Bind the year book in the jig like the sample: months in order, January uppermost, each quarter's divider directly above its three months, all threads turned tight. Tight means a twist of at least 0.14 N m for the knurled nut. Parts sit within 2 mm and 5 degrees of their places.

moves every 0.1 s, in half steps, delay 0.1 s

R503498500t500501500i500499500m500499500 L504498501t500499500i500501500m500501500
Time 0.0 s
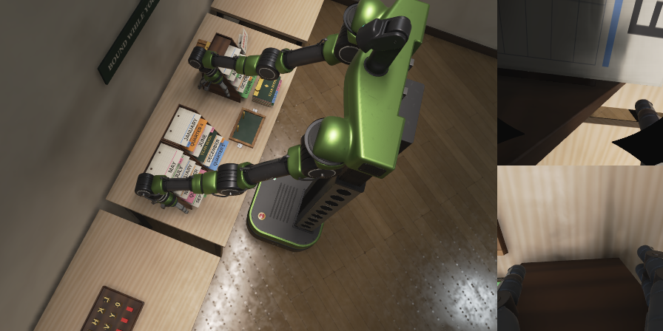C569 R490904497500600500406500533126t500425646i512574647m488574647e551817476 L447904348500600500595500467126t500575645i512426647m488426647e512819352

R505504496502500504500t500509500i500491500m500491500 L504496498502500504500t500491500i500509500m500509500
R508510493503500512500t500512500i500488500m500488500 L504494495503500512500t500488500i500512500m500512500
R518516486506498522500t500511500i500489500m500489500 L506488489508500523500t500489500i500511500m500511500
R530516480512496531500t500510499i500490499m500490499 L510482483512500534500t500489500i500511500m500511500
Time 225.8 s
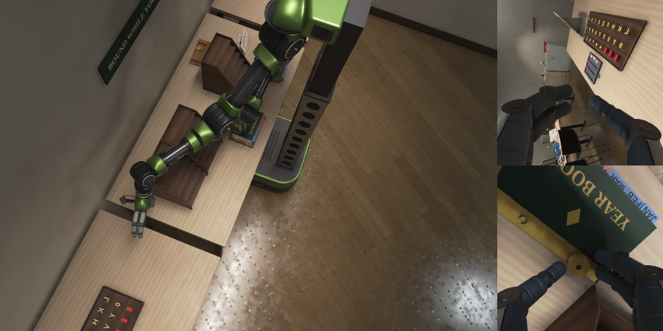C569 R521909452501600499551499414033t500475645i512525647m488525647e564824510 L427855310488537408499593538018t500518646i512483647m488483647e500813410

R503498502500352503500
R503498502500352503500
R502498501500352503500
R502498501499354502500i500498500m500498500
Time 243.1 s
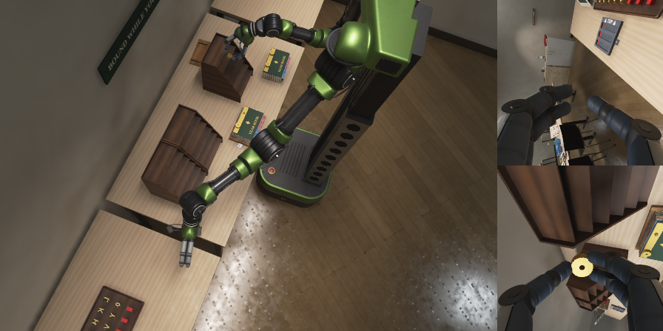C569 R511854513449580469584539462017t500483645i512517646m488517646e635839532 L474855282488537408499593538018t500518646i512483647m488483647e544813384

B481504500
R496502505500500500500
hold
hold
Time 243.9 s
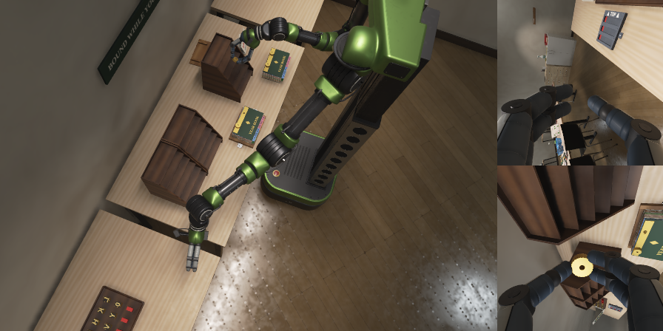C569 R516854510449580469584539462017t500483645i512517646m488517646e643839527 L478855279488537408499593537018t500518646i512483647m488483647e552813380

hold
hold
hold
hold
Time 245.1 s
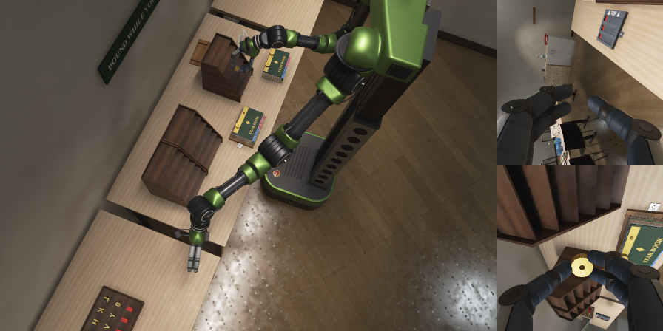C569 R518862503457586471589535470017t500483645i512517646m488517646e641839527 L479855279488537408499593538018t500518646i512483647m488483647e552813380

R525598409526470472500t500508498i500492497m500493498
R527598408526470472500t500509497i500491497m500492497
R528598406529470472500t500510497i500490497m500491497
R529598407529468472500
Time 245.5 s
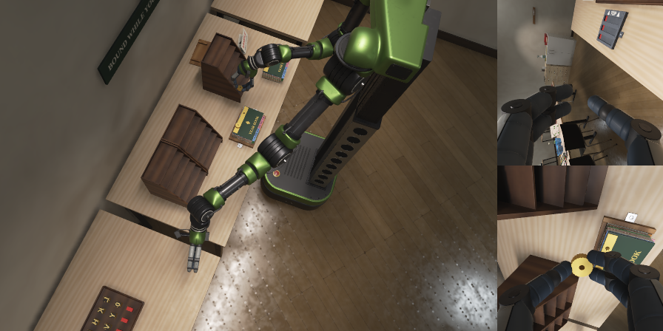C569 R522881485479596481598521493017t500483645i512517646m488517646e634839525 L479855279488537408499593538018t500518646i512483647m488483647e552813380

R532594407529468472500
R531588411528470473500
R526574432520478480500
R518558459512486487500
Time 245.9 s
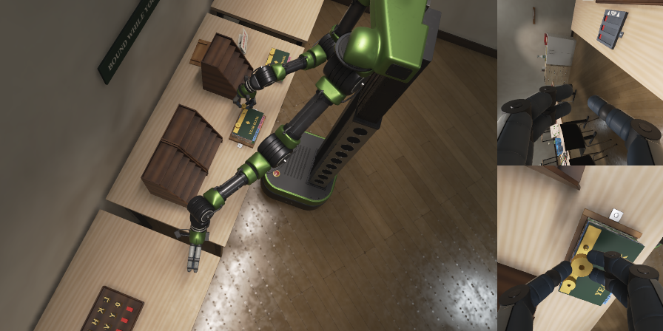C569 R528897470496600496599504513016t500483645i512516646m488517646e624838519 L479855279488537408499593538018t500518646i512483647m488483647e552813380

R513536482
hold
Rt500507498i500494498m500495499
hold
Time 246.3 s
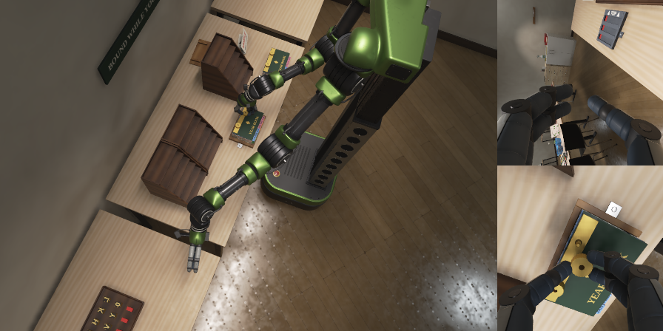C569 R529903467501600500598499517016t500483645i512516646m488517646e620837515 L479855279488537408499593538018t500518646i512483647m488483647e552813380

R502498501m500495498
hold
hold
R498502509
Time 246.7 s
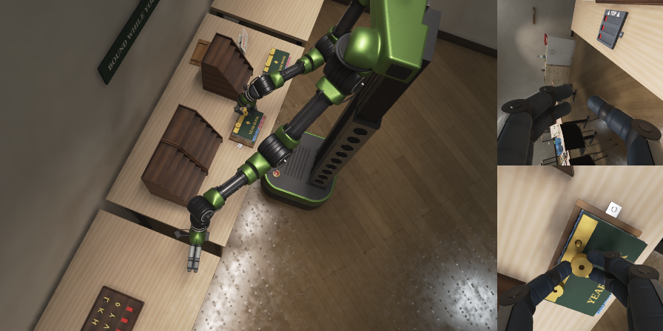C569 R529904467501600500598499517017t500482646i512517646m488517646e620837515 L479855279488537408499593538018t500518646i512483647m488483647e552813380

R496506519
R495510526
R495512526
R497510518
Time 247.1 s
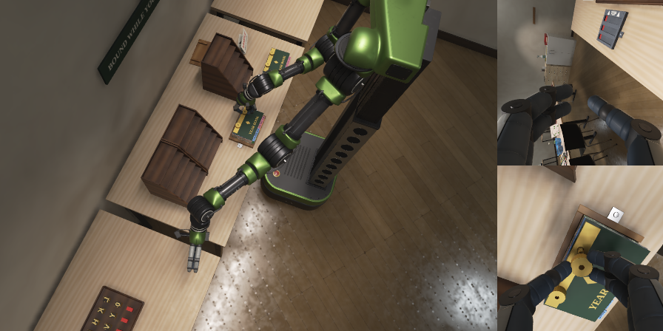C569 R529905469501600500598499517017t500482646i512517646m488517646e620837516 L479855279488537408499593538018t500518646i512483647m488483647e552813380

R500508510
R500504503
R502504501
R502508501
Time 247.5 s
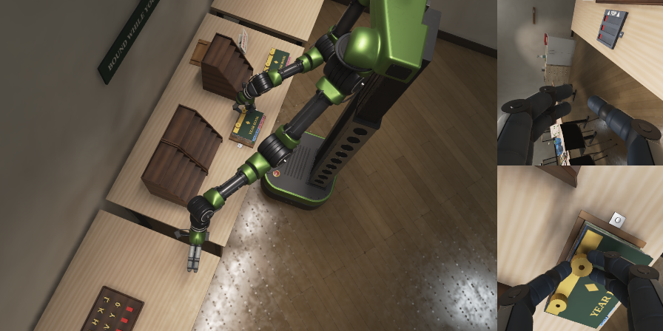C569 R528906471501600500598499517017t500482646i512517646m488517646e620837516 L479855279488537408499593538018t500518646i512483647m488483647e552813380

R503510502
R503508502
hold
hold
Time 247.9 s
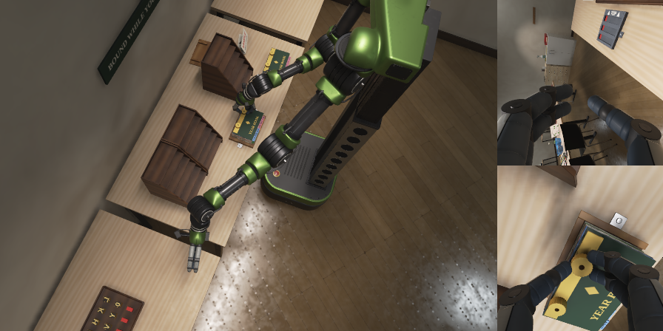C569 R528908471501600500598499517017t500483646i512517646m488517646e620837516 L479855279488537408499593538018t500518646i512483647m488483647e552813380

Ri500493497
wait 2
R503500502502540501500
R504500501502580501500
R504500501502616501500
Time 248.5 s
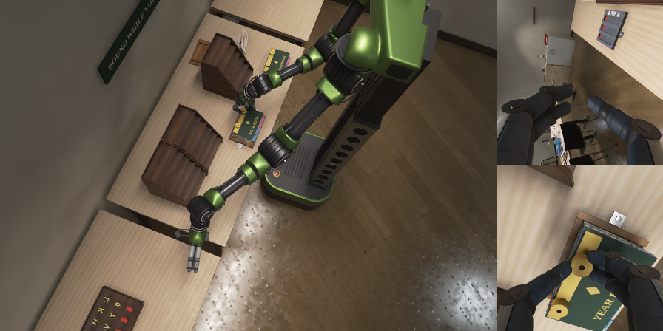C569 R528908471501600500600499507017t500483646i512516646m488517646e619837516 L479855279488537408499593538018t500518646i512483647m488483647e552813380

R503498502500632503500t500509497m500494498
R503498502500642503500t500510496i500492497m500494498
R503498502502644501500t500512496m500493498
R503498502500646500500i500491497
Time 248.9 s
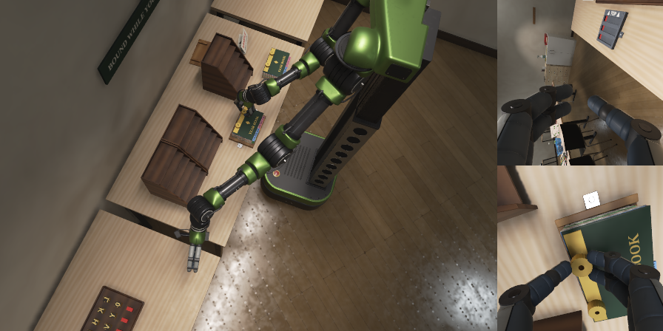C569 R528908471500600499578500437017t500483645i512516646m488517646e613834510 L479855279488537408499593538018t500518646i512483647m488483647e552813380

R504498501500644500500t500511496
R504498501500644500500
R503498500501644498500
R503498500501644498500
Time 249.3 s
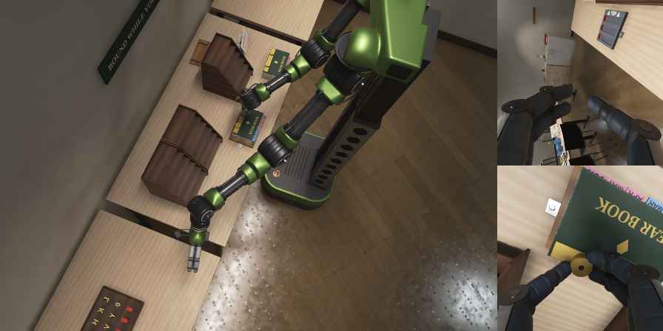C569 R528908471499600499506499400016t500483645i512516646m488516646e601828501 L479855279488537408499593538018t500518646i512483647m488483647e552813380

R503498500500646497500
R503498500500646497500
R503496500498646499500
R503496500498644499500
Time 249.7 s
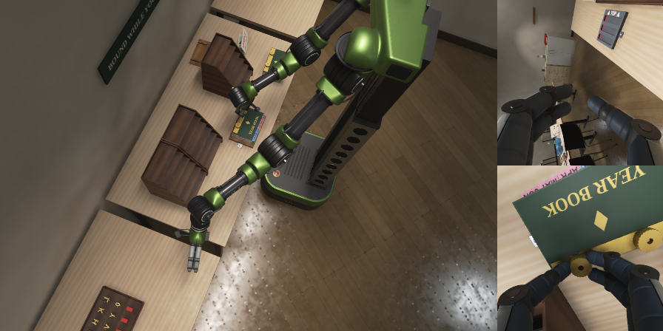C569 R528908471499600500430499429016t500482645i512516646m488516646e588819497 L479855279488537408499593538018t500518646i512483647m488483647e552813380

R503498500498644499500
R503498500496644499500
R503498500496646499500
R503498500496646499500
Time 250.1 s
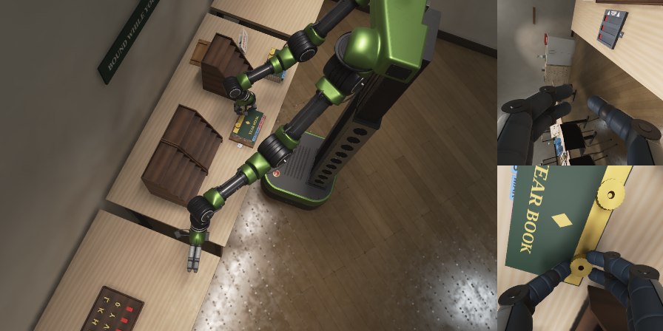C569 R529908471499600501400499493016t500482645i512516646m488516646e585819502 L479855279488537408499593538018t500518646i512483647m488483647e552813380

R501498498496646499500
R501498498497646500500
R500496500497646500500
R500496500496646502500i500493498
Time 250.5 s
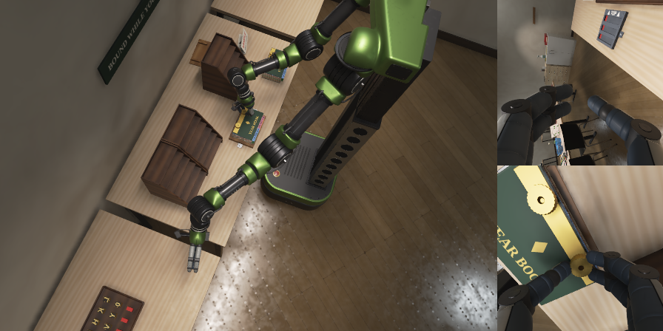C569 R528908471500600502435498576016t500482645i512516646m488516646e594827510 L479855279488537408499593538018t500518646i512483647m488483647e552813380

R502498501496646502500
R502498501496646502500
R502498501498644503500
R502498501498638503500
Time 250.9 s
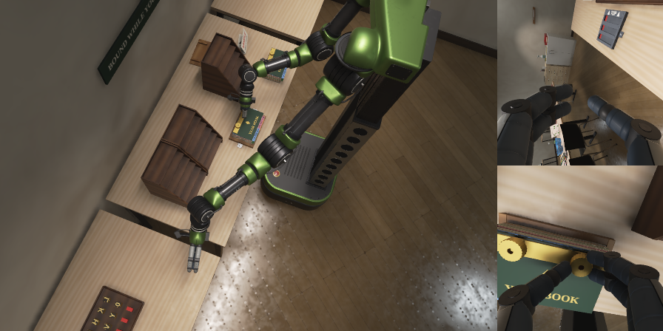C569 R528908471501600502514498599016t500482645i512516646m488516646e609834516 L479855279488537408499593538018t500518646i512483647m488483647e552813380

R502498501498632503500
R502498501496610505500t500507498i500495499m500496499
R502498501496570505500t500501500i500499500m500499500
Rt500499500i500501500m500501500
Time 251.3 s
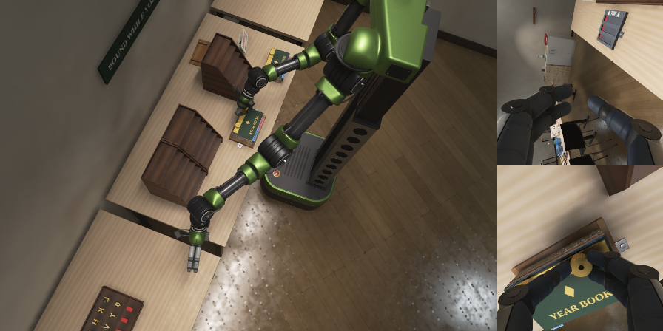C569 R528908471501600501575499566017t500482645i512516646m488516646e618837518 L479855279488537408499593538018t500518646i512483647m488483647e552813380

R502498501t500497500i500502500m500502500
Rt500496500i500504500m500504500
Rt500494500i500507500m500507500
hold
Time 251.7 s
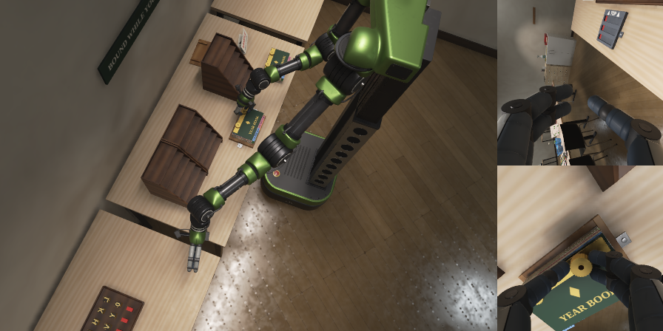C569 R528908471500600500580500559024t500478646i512519646m488519646e620837518 L479855279488537408499593538018t500518646i512483647m488483647e552813380

hold
R504496501500462500500
R504496501502424501500i500501500
R502496501500388500500i500501500
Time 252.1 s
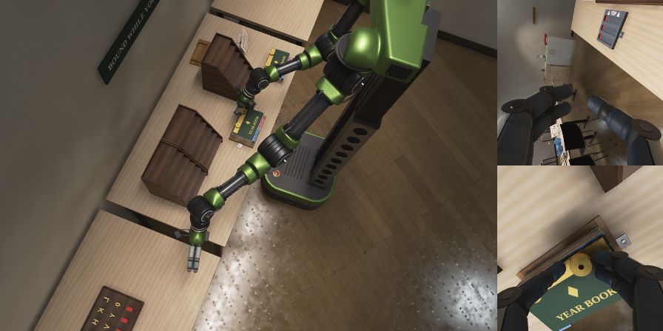C569 R528908471500600500574500567033t500474646i512524646m488524646e620837518 L479855279488537408499593538018t500518646i512483647m488483647e552813380

R501496498500370500500
R500496500500358500500
R501496498497354500500
R501496498497352500500
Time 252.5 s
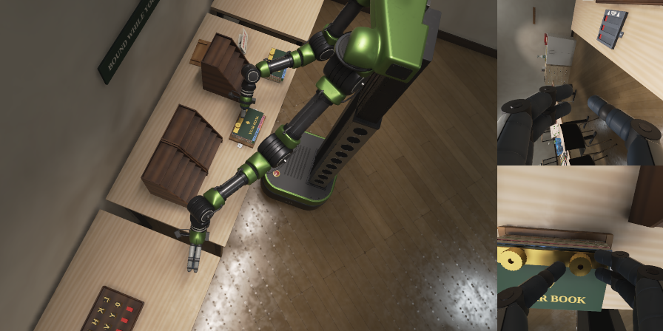C569 R529908471500600502509498600033t500474646i512525647m488524646e612835517 L479855279488537408499593538018t500518646i512483647m488483647e552813380

R503496500498352499500
R503496500498352499500
R504498501500352497500
R504496501501354498500
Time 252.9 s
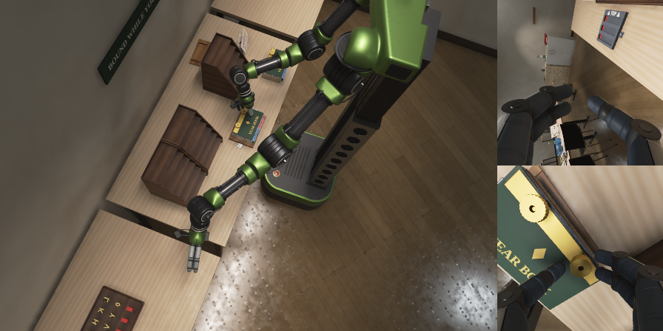C569 R528908471499600500430499572033t500474646i512525647m488524646e597829512 L479855279488537408499593538018t500518646i512483647m488483647e552813380

R506496502501354498500
R506496502501354498500
R506496502501354498500
R503496502501352498500
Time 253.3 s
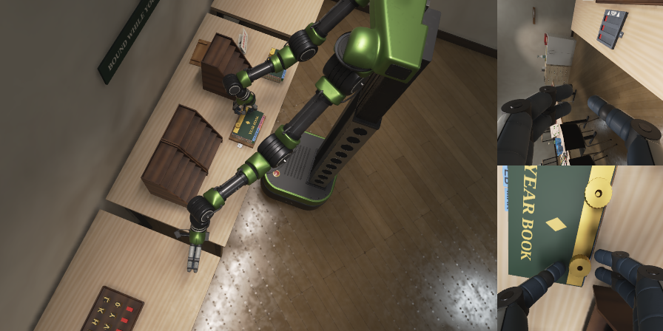C569 R528908471499600500400499495033t500474646i512525647m488524646e586820504 L479855279488537408499593538018t500518646i512483647m488483647e552813380

R503498502503352500500
R503498502503352500500
R503498502503354500500
R503496502503354500500
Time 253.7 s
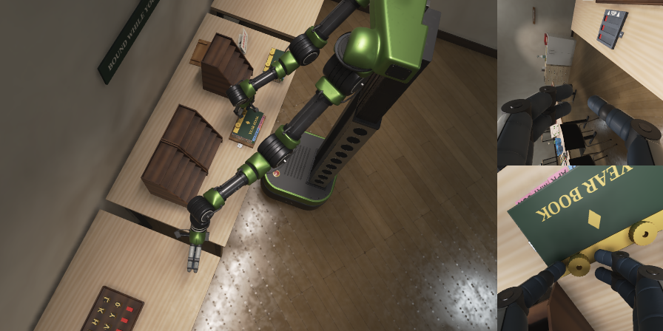C569 R528908471499600499438499422033t500474646i512525647m488524646e587819498 L479855279488537408499593538018t500518646i512483647m488483647e552813380

R505498504503354500500
R505498504502352501500
R503498502502352501500
R503498502502352501500
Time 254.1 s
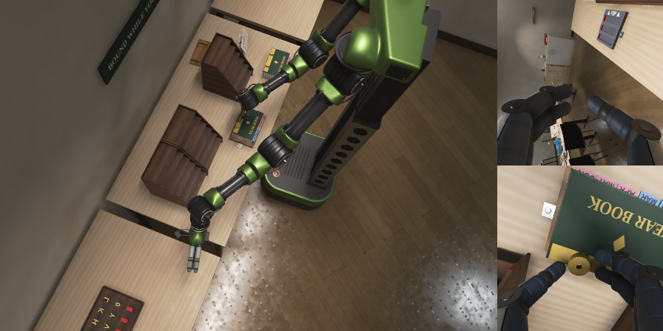C569 R528908471500600499518499402033t500474646i512525647m488524646e599826500 L479855279488537408499593538018t500518646i512483647m488483647e552813380

R503498502503354502500
R503498502502354501500
R502498501500354503500t500502500i500499500
R502498501500358503500t500506500i500491500m500492500
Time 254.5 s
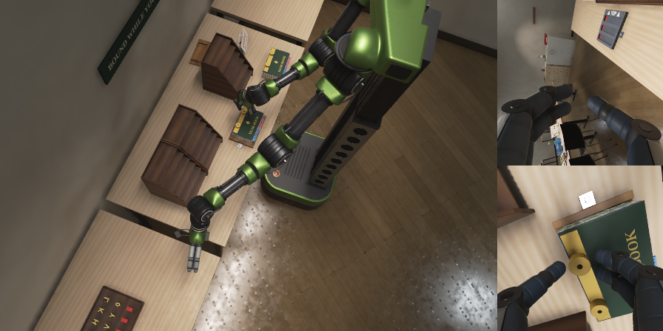C569 R528908471501600500586499449033t500474646i512525647m488524646e612834508 L479855279488537408499593538018t500518646i512483647m488483647e552813380

R502500501499368504500i500489500m500490500
R500500500498386503500t500506500i500495500
R499498502498424503500t500501500i500495500
R499498502498460503500t500504499i500498499m500500499
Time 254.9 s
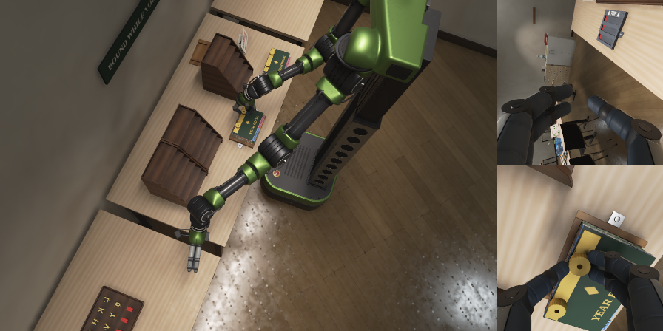C569 R528908471501600501599499514020t500479646i512517647m488517646e619837516 L479855279488537408499593538018t500518646i512483647m488483647e552813380

Rt500507497i500494498m500498498
Rt500511496i500491497m500494498
Rt500510496i500490497m500493498
Rm500492498
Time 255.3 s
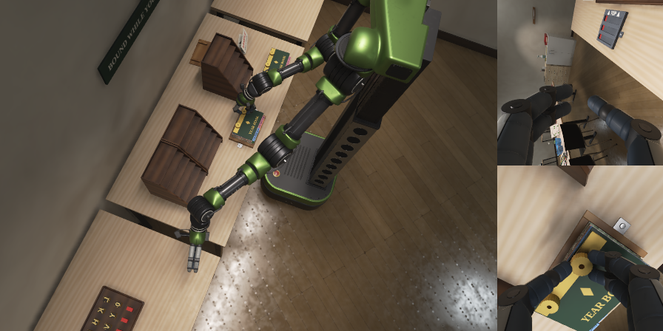C569 R528908471499600500595501531017t500483645i512518647m488516646e620837517 L479855279488537408499593538018t500518646i512483647m488483647e552813380

R503498502500524500500i500489496
R503498502501560498500t500510496
R503498502501594498500
R503498502500620500500
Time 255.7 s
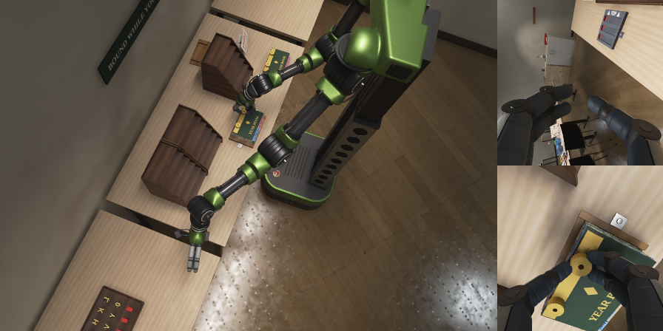C569 R528908471501600500599499512016t500482645i512516646m488515646e620837516 L479855279488537408499593538018t500518646i512483647m488483647e552813380

R502498504502636501500
R502498504500644503500
R503498502502648501500
R503498502502648501500
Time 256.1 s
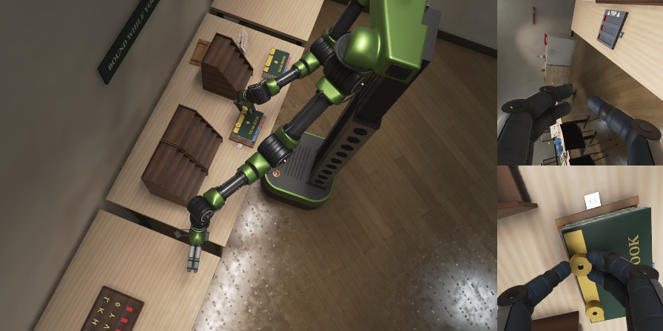C569 R528908471501600499580499440016t500482645i512516646m488515646e613835510 L479855279488537408499593538018t500518646i512483647m488483647e552813380

R503498502502648501500
R504498501502648501500
R504498501501648498500
R504496501501646498500
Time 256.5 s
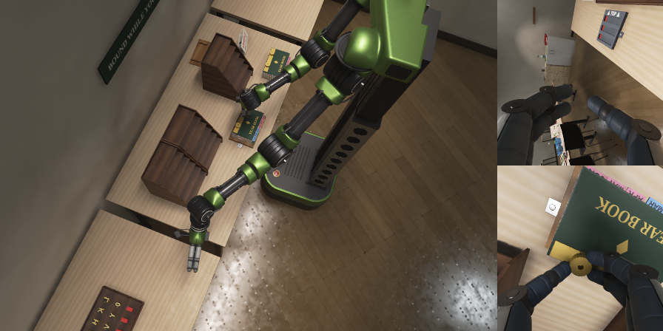C569 R528908471499600499517499401016t500482645i512516646m488515646e601828501 L479855279488537408499593538018t500518646i512483647m488483647e552813380

R504496501500646497500i500492498
R506496499498646499500
R504496498498648499500
R504498498498648499500
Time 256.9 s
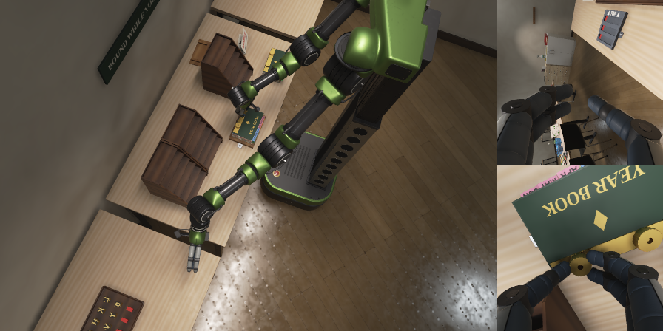C569 R528908471499600500430499429016t500482645i512516647m488515646e588819497 L479855279488537408499593538018t500518646i512483647m488483647e552813380

R504496498498648499500
R504498498498648499500
R503498500497648500500
R503496500497648500500
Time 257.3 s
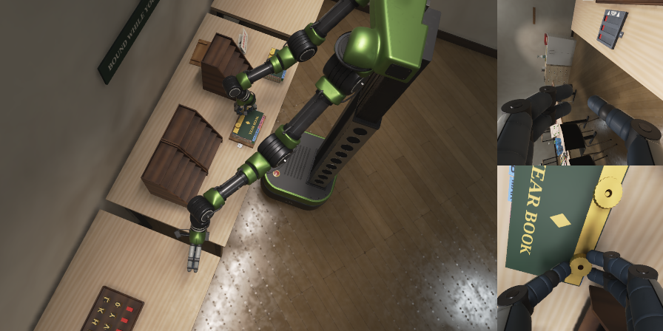C569 R529908471499600501400499496016t500482645i512516647m488515646e585819503 L479855279488537408499593538018t500518646i512483647m488483647e552813380

R503496500497648500500
R503498500497648500500
R503498500497648500500
R503496500497646500500
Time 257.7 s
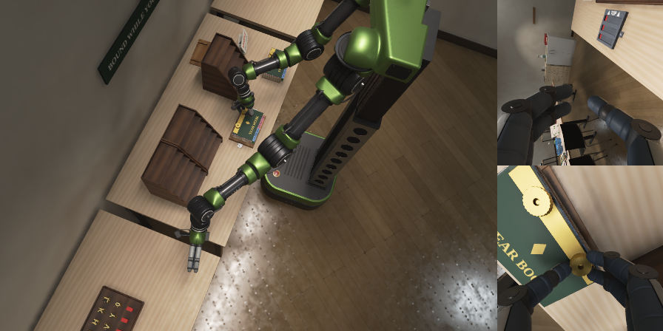C569 R528908471499600501431498573016t500482645i512516647m488515646e595828511 L479855279488537408499593538018t500518646i512483647m488483647e552813380

R502496501497646500500
R502498501497646500500
R502498501497646500500
R502498501498636503500
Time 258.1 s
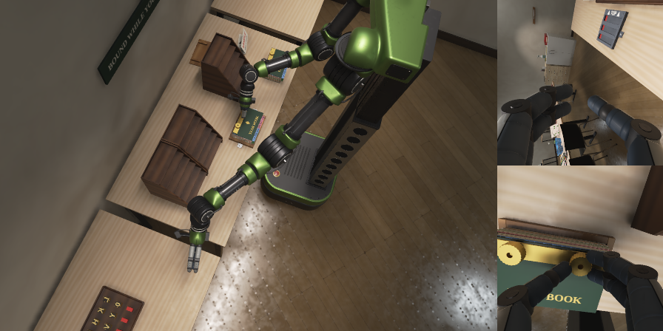C569 R528908471501600501520498598016t500482645i512516647m488515646e610834516 L479855279488537408499593538018t500518646i512483647m488483647e552813380

R502496501499626504500t500510497i500492497
R502496501499596504500t500505499i500496499m500497499
Rt500500499i500501500m500501500
Rt500499500i500502500m500502500
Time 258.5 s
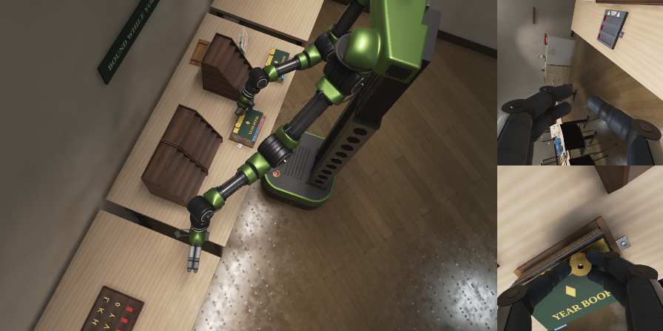C569 R528908471500600500577500564017t500481645i512516647m488515646e619837518 L479855279488537408499593538018t500518646i512483647m488483647e552813380

Rt500497500i500503500m500503500
R503500502500502500500t500496500i500504500m500503500
R503500502t500494500i500507500m500507500
Rt500496500
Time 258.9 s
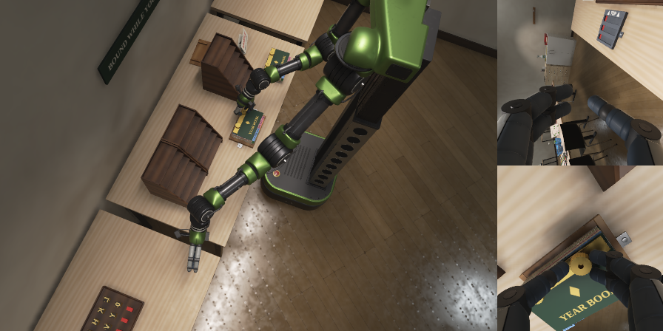C569 R528908471500600500580500559024t500478645i512520647m488519646e620837518 L479855279488537408499593538018t500518646i512483647m488483647e552813380

Rm500505500
R503498502500492500500
R503498502500458500500
R502496501500420500500t500499500m500501500
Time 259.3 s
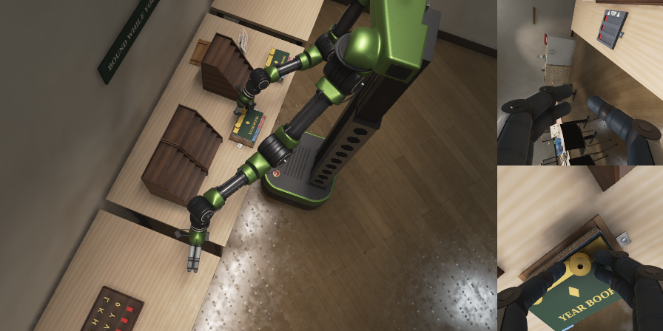C569 R528908471500600500579500561033t500475645i512525647m488524646e620837518 L479855279488537408499593538018t500518646i512483647m488483647e552813380

R503496500500388500500
R501496498500368500500
R501496498499358502500
R501498498497354500500
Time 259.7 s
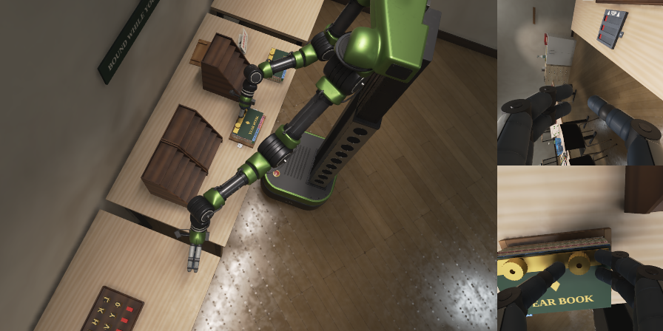C569 R529908471500600502527498596034t500474645i512525647m488525646e614836517 L479855279488537408499593538018t500518646i512483647m488483647e552813380

R503498500497352500500
R502496501498352499500
R503496502498352499500
R504496501501354498500
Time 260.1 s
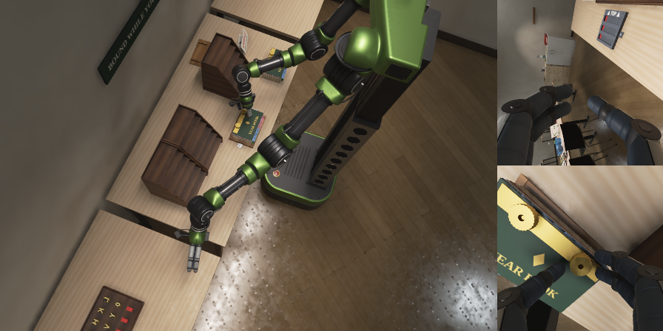C569 R528908471499600501445499584034t500474645i512525647m488525646e601831514 L479855279488537408499593538018t500518646i512483647m488483647e552813380

R504496501501354498500
R504496501501354498500
R504496501501352498500
R506496502501352498500
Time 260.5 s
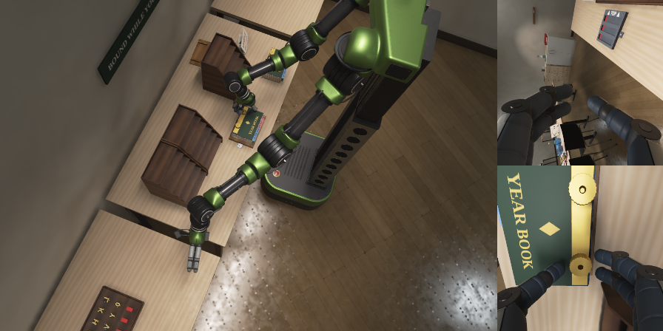C569 R528908471499600500401499514034t500474645i512525647m488525646e588822506 L479855279488537408499593538018t500518646i512483647m488483647e552813380

R506496502501354498500
R505498504501354498500
R503498502503354500500
R503498502503352500500
